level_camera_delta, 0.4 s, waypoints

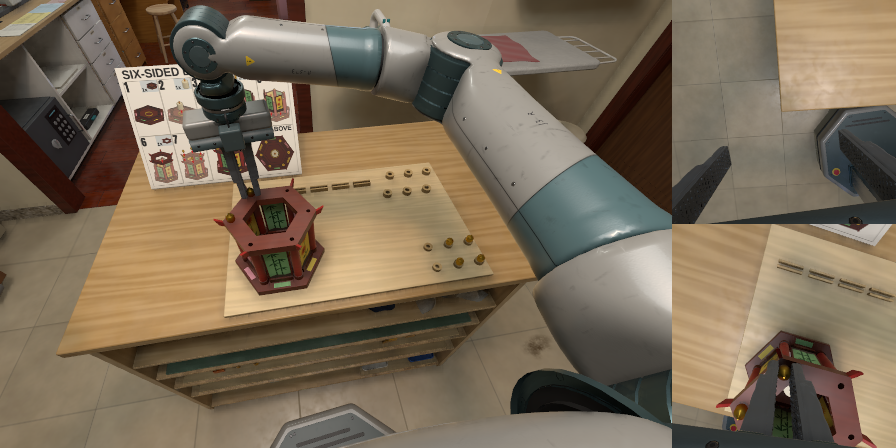R -169 406 423, 0 100 0, 95 0 30, 15. L -515 350 158, 0 100 0, 97 0 25, 128. Base. Head -14 50. Camera 578, 0 77 64, 100 0 0

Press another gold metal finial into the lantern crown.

R500496499500500500485 L500500500500500500500 B500500500
